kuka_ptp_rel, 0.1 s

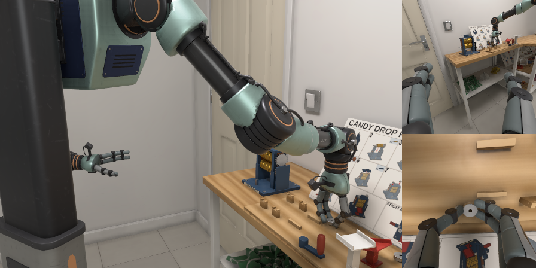R joints 6 40 68 41 -78 -69, 417 -540 874, 0 0 -100, 59 81 0, 18, tips 0 -17 145, 12 17 146, -12 18 146. L joints -12 24 63 -54 79 132, 373 225 931, 44 -90 -2, -88 -43 -19, 126, tips 0 75 145, 12 -74 147, -12 -74 147. Torso joints 886. Base. Camera -523 -693 1339, 83 51 -23, 52 -85 -2

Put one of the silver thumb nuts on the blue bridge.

R: PTP_REL {A1 -0.06, A2 0.06, A3 0.23, A4 0.04, A5 -0.13, A6 0.13}
R: GRIP(3.3)
